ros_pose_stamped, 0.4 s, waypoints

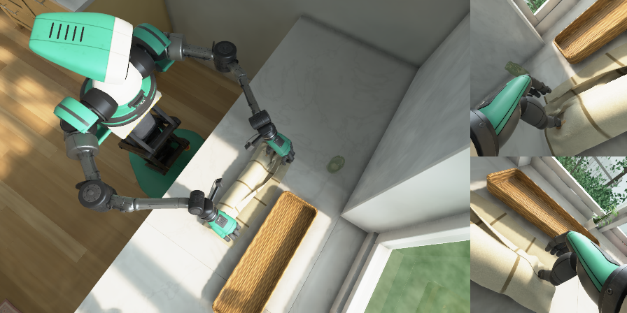R 691 -200 966, 0 0 -100, 100 0 0, 45, tips 15 17 125, 21 76 126, 4 76 126, -14 80 123, -30 80 111. L 705 138 968, 1 -1 -100, -100 -1 -1, 65, tips 15 -6 126, 21 -84 129, 4 -89 127, -14 -89 124, -30 -90 109. Base. Camera 815 -299 2082, -22 29 -93, 83 55 -2
right_pose: {position: {x: 0.6906, y: -0.1996, z: 0.9661}, orientation: {x: -0.708, y: -0.706, z: -0.001, w: 0.002}}
right_gripper: {position: 0.0446}
right_thumb: {thumb_x: 0.0150, thumb_y: 0.0167, thumb_z: 0.1248}
right_index: {index_x: 0.0211, index_y: 0.0763, index_z: 0.1264}
right_middle: {middle_x: 0.0037, middle_y: 0.0764, middle_z: 0.1260}
right_ring: {ring_x: -0.0142, ring_y: 0.0799, ring_z: 0.1233}
right_little: {little_x: -0.0296, little_y: 0.0799, little_z: 0.1108}
left_pose: {position: {x: 0.7052, y: 0.1375, z: 0.9682}, orientation: {x: -0.711, y: 0.704, z: -0.006, w: 0.002}}
left_gripper: {position: 0.0653}
left_thumb: {thumb_x: 0.0148, thumb_y: -0.0061, thumb_z: 0.1257}
left_index: {index_x: 0.0206, index_y: -0.0842, index_z: 0.1290}
left_middle: {middle_x: 0.0038, middle_y: -0.0885, middle_z: 0.1272}
left_ring: {ring_x: -0.0137, ring_y: -0.0887, ring_z: 0.1242}
left_little: {little_x: -0.0302, little_y: -0.0897, little_z: 0.1092}
base: {forward: 0.0000, left: 0.0000, turn_left: 0.000}

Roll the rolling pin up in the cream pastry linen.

right_pose: {position: {x: 0.7000, y: -0.1991, z: 0.9835}, orientation: {x: -0.709, y: -0.705, z: -0.003, w: 0.002}}
right_gripper: {position: 0.0612}
right_thumb: {thumb_x: 0.0150, thumb_y: 0.0074, thumb_z: 0.1242}
right_index: {index_x: 0.0206, index_y: 0.0846, index_z: 0.1248}
right_middle: {middle_x: 0.0038, middle_y: 0.0846, middle_z: 0.1252}
right_ring: {ring_x: -0.0122, ring_y: 0.0849, ring_z: 0.1213}
right_little: {little_x: -0.0276, little_y: 0.0869, little_z: 0.1088}
left_pose: {position: {x: 0.7143, y: 0.1374, z: 0.9813}, orientation: {x: -0.710, y: 0.704, z: -0.011, w: 0.001}}
left_gripper: {position: 0.0859}
left_thumb: {thumb_x: 0.0150, thumb_y: 0.0044, thumb_z: 0.1244}
left_index: {index_x: 0.0209, index_y: -0.0974, index_z: 0.1257}
left_middle: {middle_x: 0.0045, middle_y: -0.0967, middle_z: 0.1252}
left_ring: {ring_x: -0.0127, ring_y: -0.0977, ring_z: 0.1212}
left_little: {little_x: -0.0282, little_y: -0.0977, little_z: 0.1062}
base: {forward: -0.0004, left: 0.0007, turn_left: 0.000}
